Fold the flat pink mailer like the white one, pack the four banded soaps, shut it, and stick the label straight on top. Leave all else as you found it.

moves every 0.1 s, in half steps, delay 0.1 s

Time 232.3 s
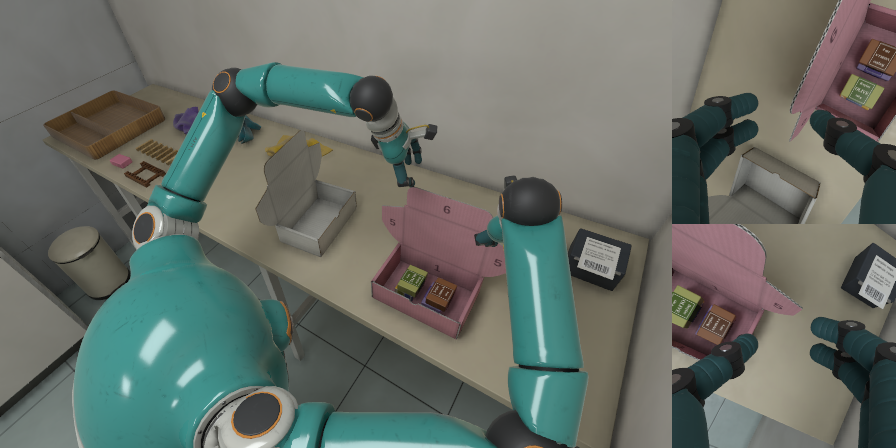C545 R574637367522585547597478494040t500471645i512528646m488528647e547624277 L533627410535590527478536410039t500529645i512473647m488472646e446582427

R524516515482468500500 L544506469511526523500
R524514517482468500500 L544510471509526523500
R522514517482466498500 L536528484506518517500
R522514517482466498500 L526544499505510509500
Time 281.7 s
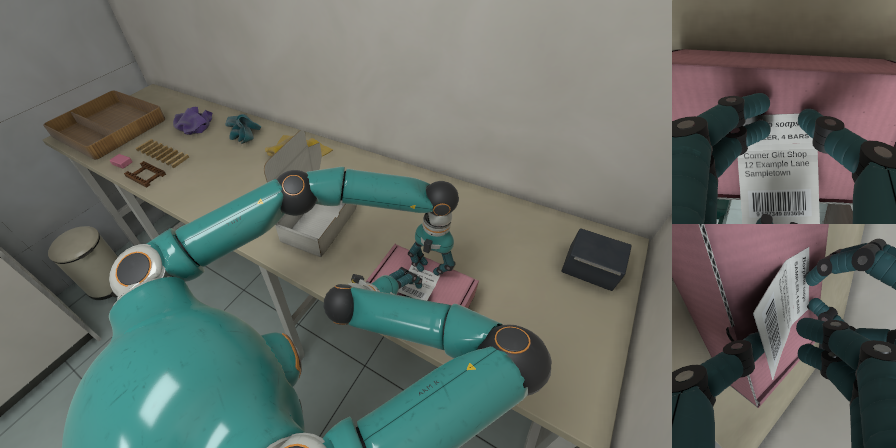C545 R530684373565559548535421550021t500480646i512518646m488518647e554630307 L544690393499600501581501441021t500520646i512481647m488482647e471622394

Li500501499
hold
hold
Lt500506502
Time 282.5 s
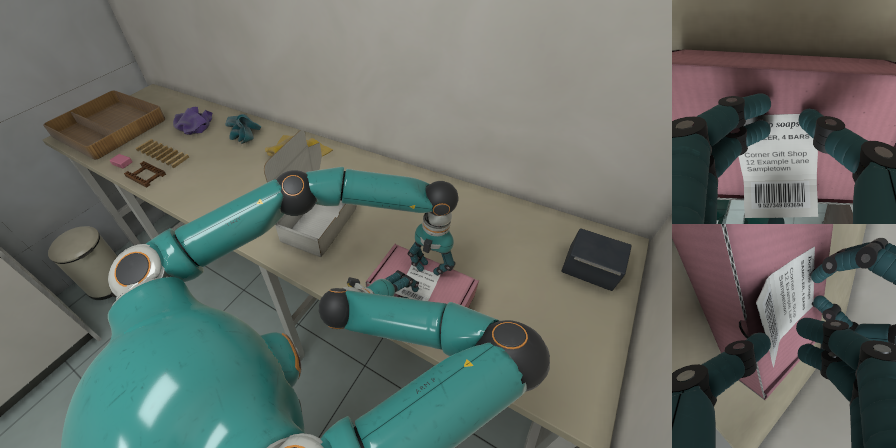C545 R529684371564559548536421550020t500481645i512518646m488518647e553628308 L544690393500600501581501442021t500520646i512482646m488482647e471622394

hold
Lt500504502
L498518502
L498504502500500502500
L494490503500502500500
L474488515t500503501
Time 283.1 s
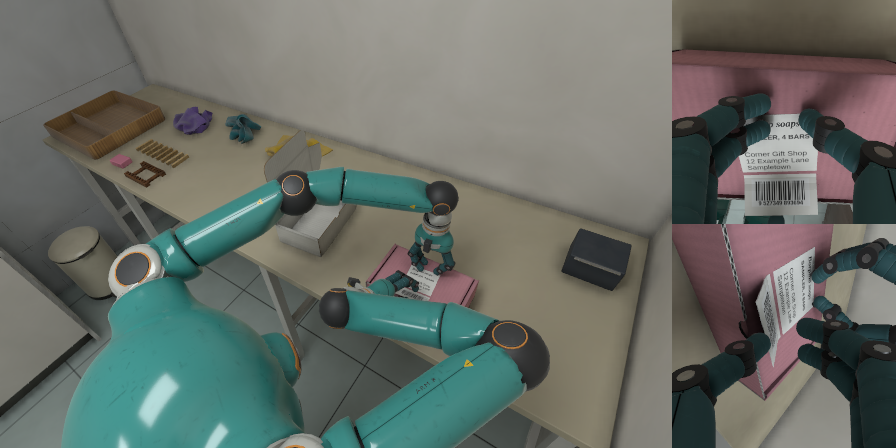C545 R529684371564560548536421550020t500481645i512518646m488518647e553628308 L544690393499600501581501442022t500521646i512482646m488482647e470622394

L450490531t500499499
L437498539500498502500t500496498
L439502539500498504500
L452508531
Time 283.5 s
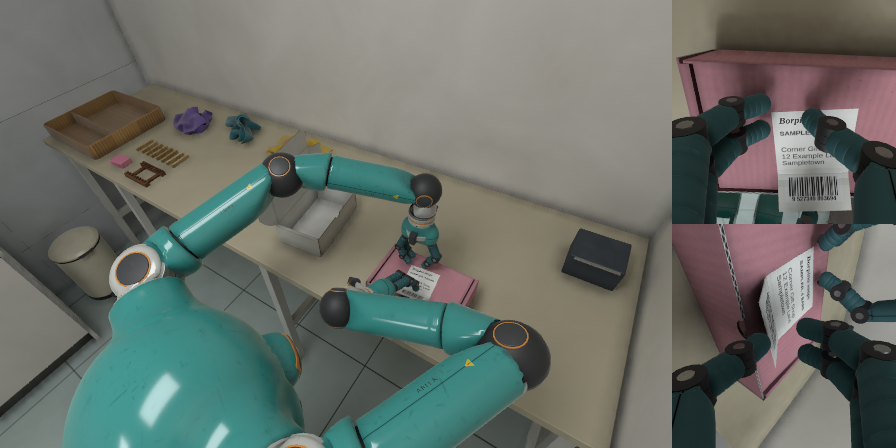C545 R529684371564559548536421550020t500481645i512518646m488518647e553628308 L535688398500600501581501441023t500522646i512482646m488482647e462616404

R502504500498500502500 L467512520
R502508502489500507500 L483518510
R504512504480500514500 L494522503
R505510507480500514500
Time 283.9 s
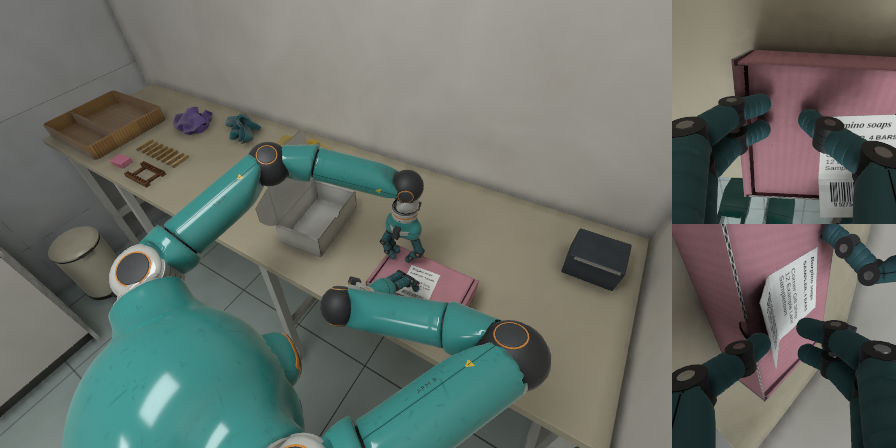C545 R529684371563563546537424552020t500481645i512518646m488518647e553628307 L528690404498600501581502441021t500520645i512482646m488482647e456615411

R503508510487500509500 L498514502
R503506512493500505500
R503504512 L498514502i500500501
R505504511 Lt500501501
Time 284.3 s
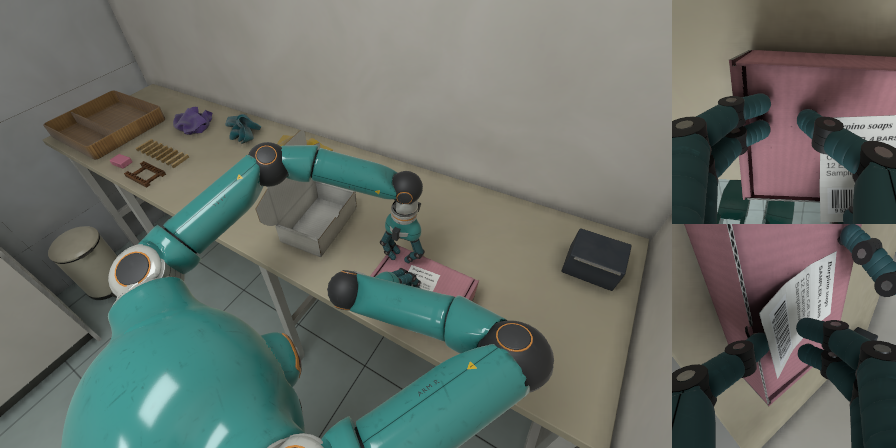C545 R530686373558572539543432560020t500481645i512518646m488518647e553627307 L528690403499600501581501441020t500519645i512482646m488482647e456615411

R503504510498500500500
hold
R502500502 Lt500501502
hold
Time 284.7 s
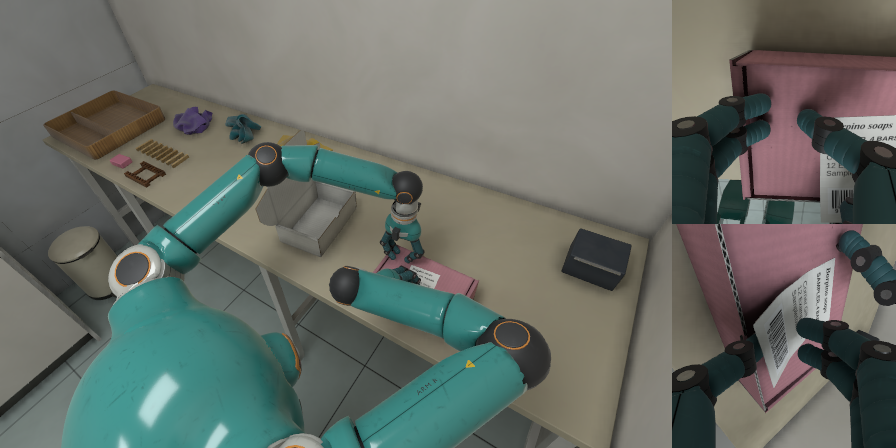C545 R530687375557572539543433560020t500481645i512518646m488518647e553627308 L528690403499600501581501441020t500519645i512482646m488482647e456615411

hold
R500500496511494493500
R499498490524488487500
R498498486528486485500 Lt500502501
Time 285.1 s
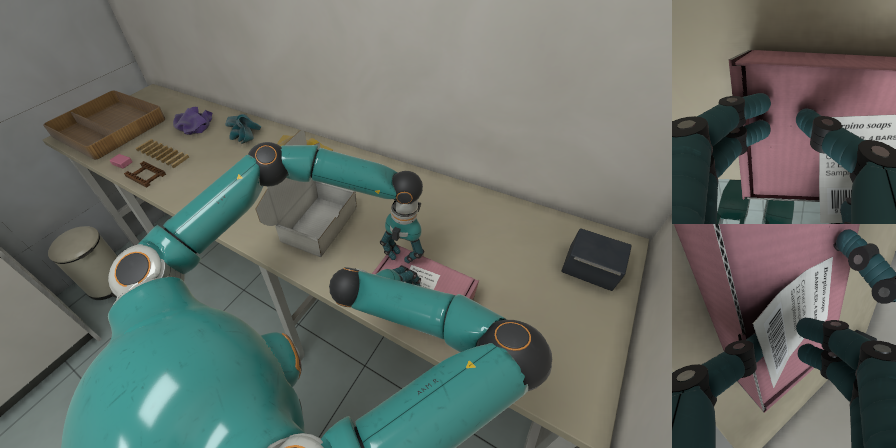C545 R530687374558570542541430559020t500481645i512518646m488518647e553627307 L528690403500600501581501441019t500518646i512482647m488482647e456615411

R497498488526486485500 L498516502502500504500
R499498494517492492500
Lt500503501
hold
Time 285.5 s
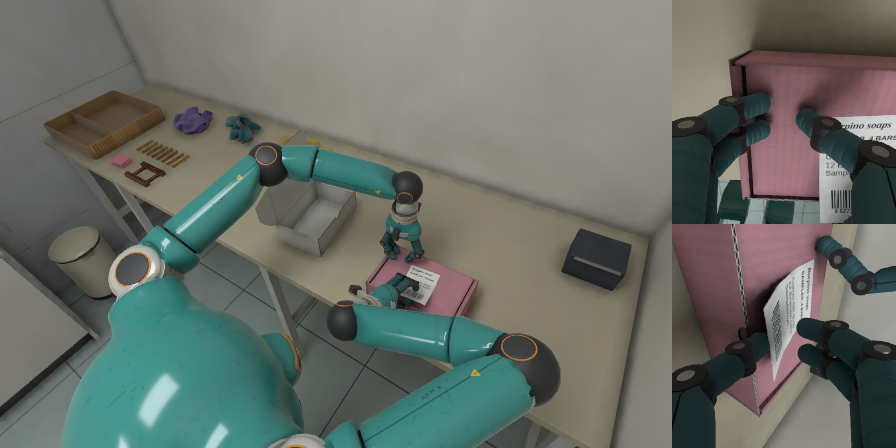C545 R530686372560555558528417549020t500481645i512518646m488518647e555630303 L528690403499600501581501441019t500518646i512482647m488482647e456615411

hold
Rt500512499i500491500m500490499 Lt500503501
Li500500499
Ri500490499m500490498
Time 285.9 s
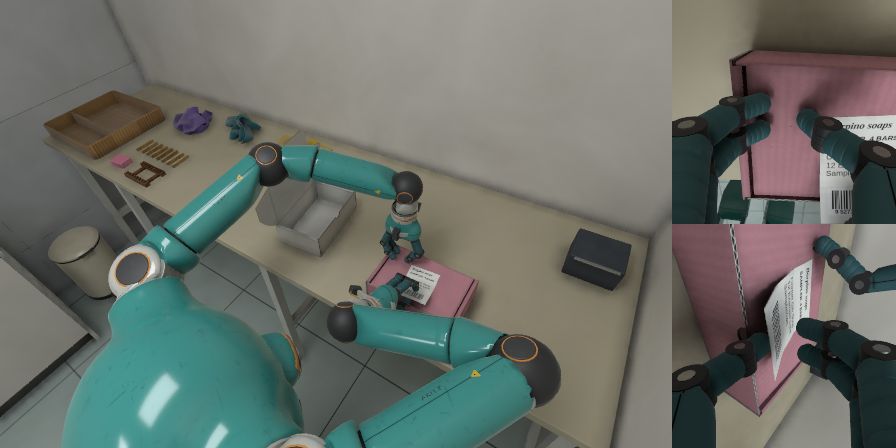C545 R530686372560555558528417549019t500481645i512517646m488518647e555630303 L528690403499600501581501441019t500518645i512482647m488482647e456615411

Rm500494499 Lt500503501
Rt500501500
Rm500496500 Lt500504502i500500501
Rt500502500i500496499m500495499
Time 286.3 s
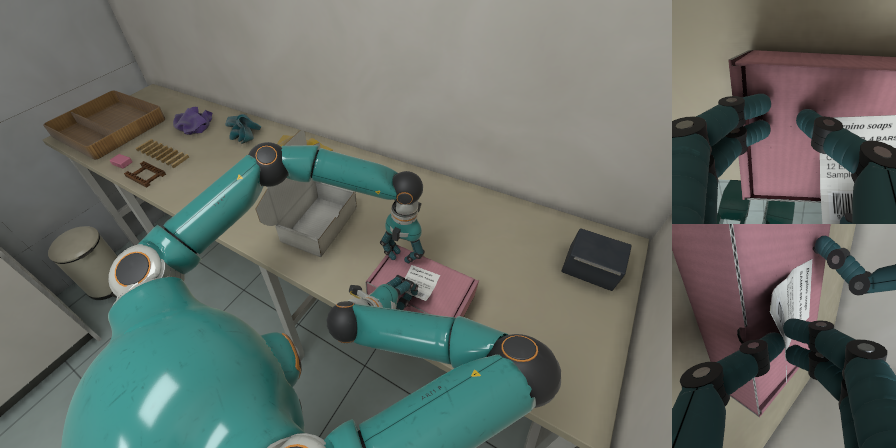C545 R530686372560555558528417549000t500492645i512508646m488508646e555630303 L528690403499600501581501441019t500518645i512482646m488482647e456615411

Rt500503499m500494498
Rt500504498i500495498m500494497 Lt500504502
Rt500506497m500494496
Rt500507497m500494496
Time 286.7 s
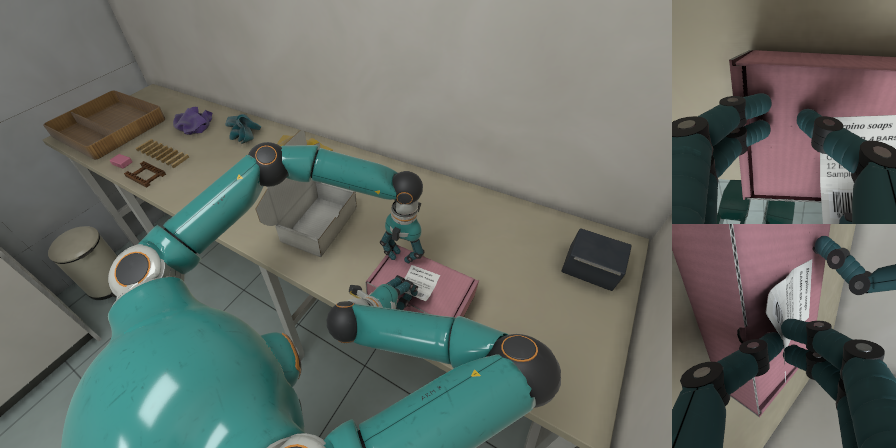C545 R530686372560555558528417549000t500491645i512506646m488506646e555630303 L528690403499600501581501441019t500519645i512482647m488482647e456615411

Rt500508496m500494496 Li500499500
Rt500508496i500497498 Lt500505502
R502494502t500508496
R504486504
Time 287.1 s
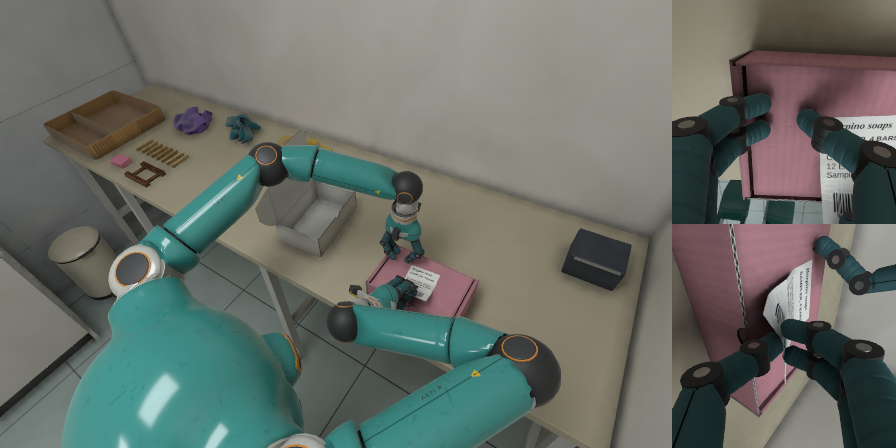C545 R530686372560555558528417549000t500492645i512506645m488506645e555630303 L528690403499600501581501441019t500519645i512482647m488482647e456615411

R503482506
R503480506
R505476509
R505472509500498498500t500501500i500500501m500500501
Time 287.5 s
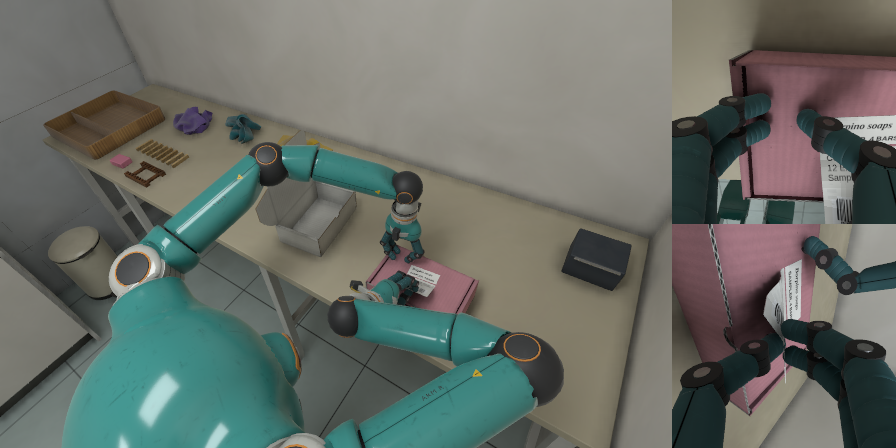C545 R531682374560555558528417549000t500492644i512506645m488506645e555628303 L528690403499600501581501441019t500519645i512482647m488482647e456615411

R503472506i500501501
R505476509500500500500t500500501i500500501m500501502
R507476511m500500502 Lt500505502
R507478511t500501500i500499500m500499500
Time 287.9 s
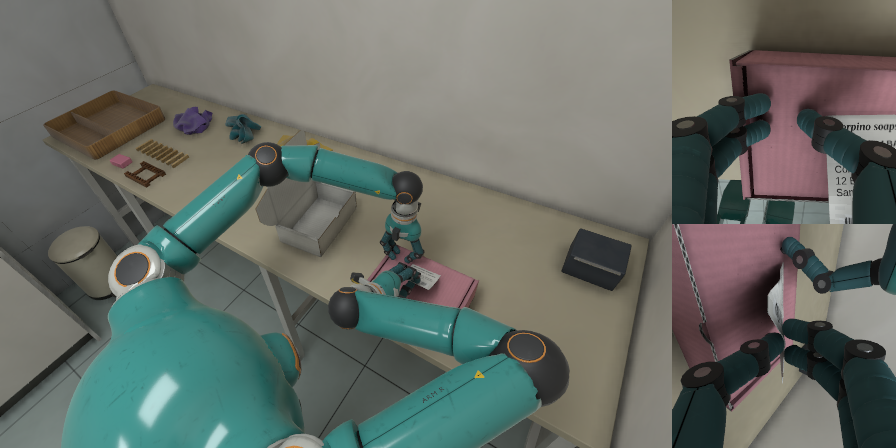C545 R531677375560554559527417549000t500492645i512507646m488507646e555624302 L528690403499600501581501441020t500519645i512482647m488482647e456615411

R505486507t500502499i500498499
Rt500502498i500497499 Lt500506502
R502500502i500496498m500499498
Rt500502497i500496497m500499497
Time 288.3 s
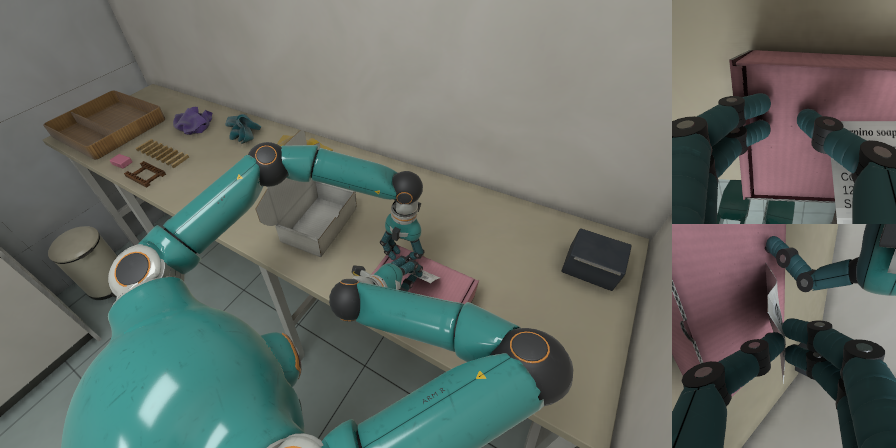C545 R532673376560554558528417549000t500492645i512507646m488507647e555622301 L528690403499600501581501441020t500519645i512482647m488482647e456615411

Rt500503498 L498510502t500506503
Rt500504498m500498497 L498490502500500500500
R502498502t500504500i500498499m500496499 L498464504498500496500e483472504
R503486506496502502500 L490448515500500484500t500500499
